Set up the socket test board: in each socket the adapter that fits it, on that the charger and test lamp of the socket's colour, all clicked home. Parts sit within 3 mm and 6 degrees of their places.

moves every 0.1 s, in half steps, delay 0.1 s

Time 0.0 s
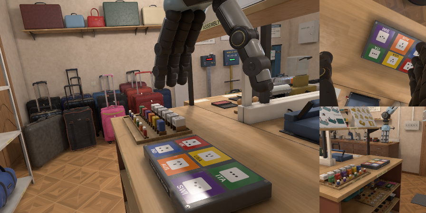C513 R515508337500600500439500580152t500408676i530590678m500590678r470590678e436358314

hold
Ri500503499r500503499
Ri500513494r500513494
Ri500520490r500520490
Ri500528483r500528483
Ri500522485r500522485
Ri500512491r500512491
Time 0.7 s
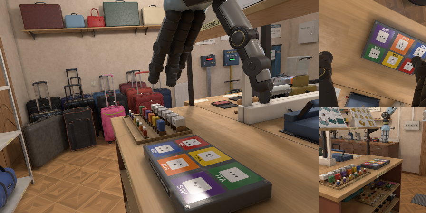C513 R515508337500600500439500580152t500407676i530618663m500590678r470618663e436358314

Ri500506494r500506494
hold
hold
R498500504500496500500t500504500m500497500
R498502508500490500500t500507500m500493500
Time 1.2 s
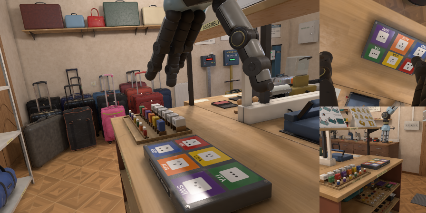C513 R515508337500600500439500579152t500408676i530619662m500589678r470619662e436358314

R498504517500478500500t500510500m500490500
R496504527500464500500t500511500m500490500
R494506539500450500500t500510499m500490499
R493508550500436500500t500508499m500490499
R492512561500428500500t500506499m500489499
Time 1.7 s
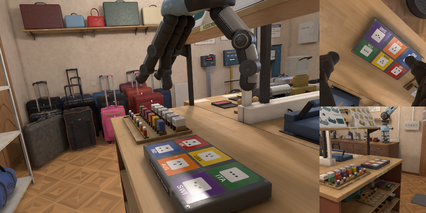C513 R514510344500600500418500557129t500422676i530619662m500575678r470619662e436360314

R490516573500424500500t500506500m500489500
R489518581501424503500t500507500m500489500
R489516584499424502500t500508500m500489500
R488516583500424500500t500508500m500489500
R489516584500422500500t500509500m500489500
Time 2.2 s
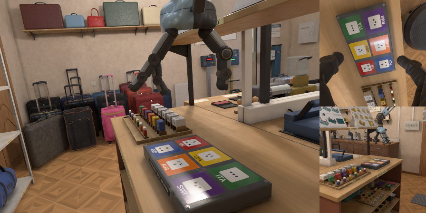C513 R511514366499600499401499484101t500432676i530619662m500556678r470619662e442366318

R489516584502422501500t500509500m500488500
R489516584500424500500t500509500m500495500
R488516583500424500500t500509500m500495500
R487516585499424502500t500509500m500496500
R487518585499424502500t500509500
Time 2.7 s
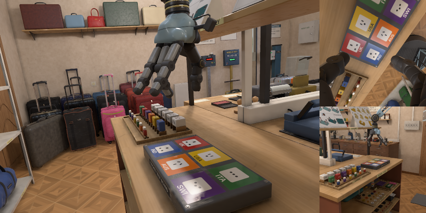C513 R508519388499600498435498424078t500444676i530619662m500546678r470619662e449374325

R489516584500422500500t500509500
R488518583500422500500t500504499i500505496m500492499r500505496
R488516583500424500500t500516498i500502498m500473494r500502498
R488516583500424500500t500502500i500505495m500501501r500505495
R489516584500424500500t500505500i500504496m500501501r500504496
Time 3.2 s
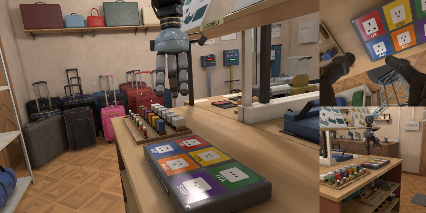C513 R506523407500600497493497400050t500456675i530620662m500529675r470620661e455380334

R487516585500424500500t500497501i500503497m500515503r500503497
R488516583500422500500e521534544
R488516583501422498500e519534543
R488518583501422498500i500503497r500503497e519536547
R488516583500424500500
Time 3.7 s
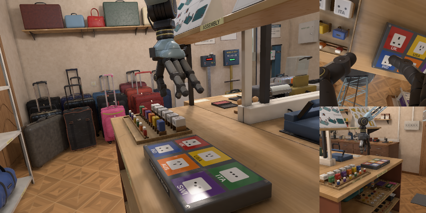C513 R503527431502600498565497424064t500455676i530617664m500543678r470617664e461390349

R488518583500424500500
R489518584501424498500
R492520583501422498500i500506495r500506495
R495522582501424498500
R496528581500426500500
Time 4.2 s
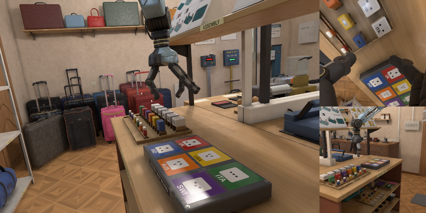C513 R501532451503600499597497478065t500455676i530616664m500543678r470617664e465397361

R502532577501434498500i500505496r500505496
R505536574501444498500i500505496r500505496
R511536563501460498500i500505496r500505496
R513538551501474498500i500504496r500504496
R516536535501486498500
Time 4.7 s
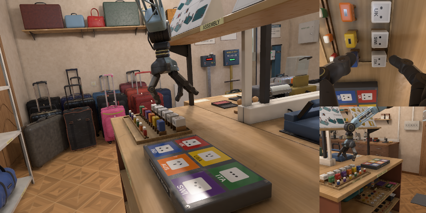C513 R502542471503600501596497529065t500455676i530623659m500543678r470623659e467410379

R517530524
R515522514
R510514507
R506508501
R503504499
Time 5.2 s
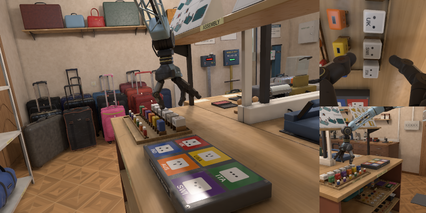C513 R505547475504600501595496531065t500455676i530624657m500543678r470624657e466416384

hold
hold
R498502499t500501500m500499500
R499516497t500504500m500496500
R499532497t500505500m500495500
R501548498500502500500t500505500m500495500
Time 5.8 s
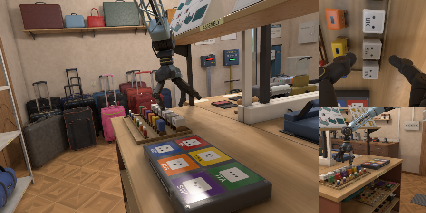C513 R505549475504600501595496531063t500456676i530624657m500542678r470624657e466417384

R500554500t500505500m500495500
R498550499t500505500m500495500
R500536500t500505500m500495500
R500520500t500506500m500494500
Rt500506500m500494500
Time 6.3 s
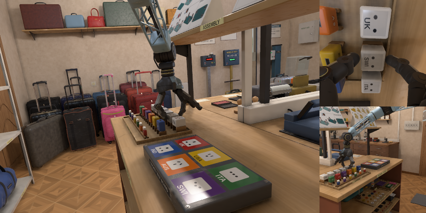C513 R506561474504600501595496530049t500462676i530624657m500535678r470624657e465425387

R500500500t500506500m500495500
R501498498t500508498i500499501m500488497r500499501
R501488498t500523492i500495505m500465486r500495505
R500470500t500537484i500493506m500446470r500493506e503488486
R499442497t500540480i500493506m500441464r500493506e505468480
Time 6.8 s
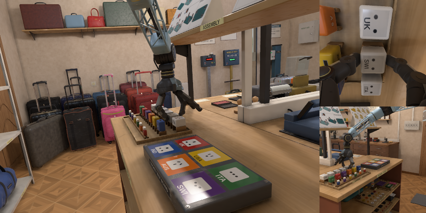C513 R506561474504600501595496530040t500467676i530624658m500531678r470624658e465425387

R500424487t500541480i500492506m500441464r500492506e506446474
R501422458t500540481i500492506r500492506e505432449
R502438425i500492506r500492506e504444424
R503462399i500492505r500492505
R506480389i500492505r500492505
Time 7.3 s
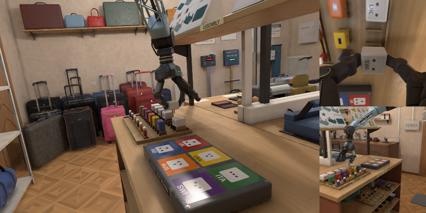C513 R506545466505600501595495530038t500469675i530612667m500531678r470612667e467412375

R504500388
R506504389i500493504r500493504
R504506388
R505504386
R502504387
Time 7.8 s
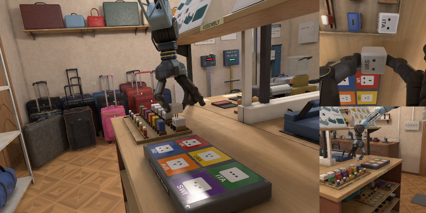C513 R507543437504600501595495530038t500469675i530601674m500531678r470601674e464406352

R504504388i500498501r500498501e476494414
R504506388
R504506388499500502500
R502506387
R504504388
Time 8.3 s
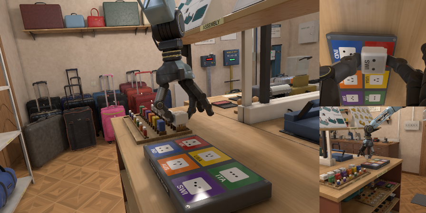C513 R508544408504600501595496530038t500469675i530599675m500531678r470599675e457403330

R504504388
R504504388
R504504388e461500431
R504504388
R504504388
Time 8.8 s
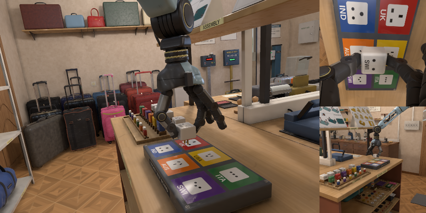C513 R509546379504600501595496530038t500469675i530599675m500531678r470599675e448401312

R504504388
R504508397
R504512411
R503518441
R499522470
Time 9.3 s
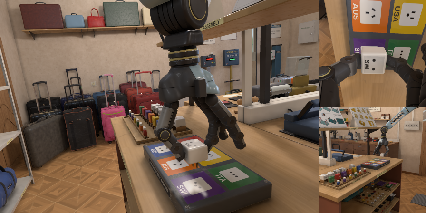C513 R509548351504600502595496530038t500469675i530599675m500531678r470599675e438402298

R499514493
R500506500498498499500
hold
hold
R499498502
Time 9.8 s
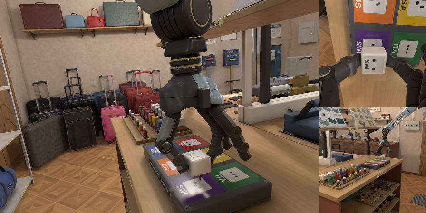C513 R510551347504600501595496531038t500469675i530599675m500531678r470599675e437405297

hold
hold
R499498502
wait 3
R499502502501502498500
R499508502
R497520501
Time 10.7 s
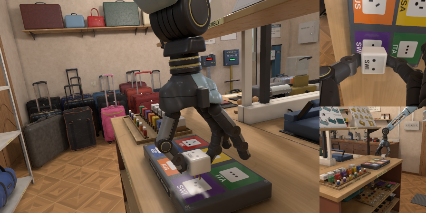C513 R509551348504600501595495530038t500469675i530599675m500531678r470599675e437404297

R499528502
R499530502
R500524500
R499520497
R500520500
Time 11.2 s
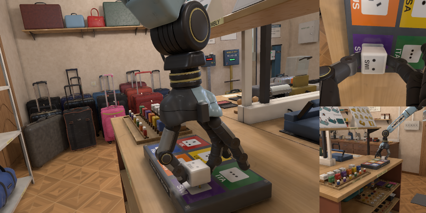C513 R509557348505600501595495530038t500469675i530599675m500531677r470599675e438409298

R500526500e499524497
R500530500
R498528499
R500532500
R500532500
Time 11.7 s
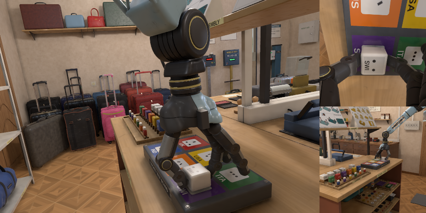C513 R509560348505600501595495530038t500469675i530599675m500531677r470599675e438412298

hold
R500514500
R500504500
R500500500
R500498500
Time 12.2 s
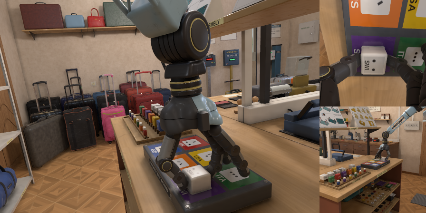C513 R509561348505600501595495530038t500469674i530599675m500530677r470599675e438412298

hold
R500498500
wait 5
R501498498
hold
hold
R501500498t500521493m500466487
Rt500501500m500499500
R500488500t500499500m500500501
R499474502
R496454521t500500499m500499499
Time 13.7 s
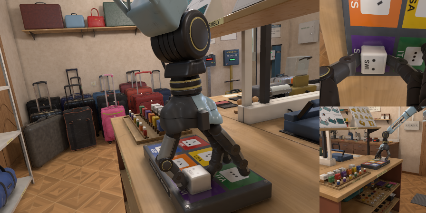C513 R509560348505600501595495530042t500467675i530599675m500533678r470599675e438411298

R492444547t500500499m500500499
R490460582t500496500i500502499m500504499r500502499
R489484604t500491501i500513492m500509500r500513492
R487498616t500489501i500516490m500510500r500519488e539504553
R487498616i500516490m500508500r500519487e539504557
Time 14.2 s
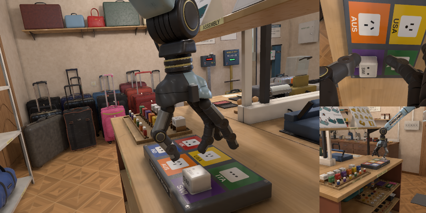C513 R508550363505600501595495530049t500463675i530602673m500536678r470602673e442403303

R484500617i500515489r500514490e541506565
R487500616i500510492r500508493e541506570
R487500616i500507494r500505496e538510568
R485500615r500503497
R485500615i500503497r500505496
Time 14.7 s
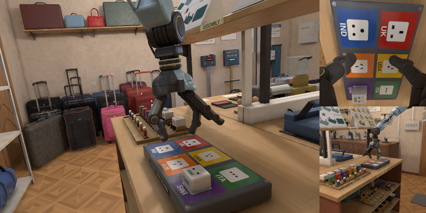C513 R504550393505600501595495530065t500455675i530622659m500543678r470621661e453405320

R487498616
R487500616r500503497
R487498616i500503497r500501499e526516578
R487498616e522520576
R485498615
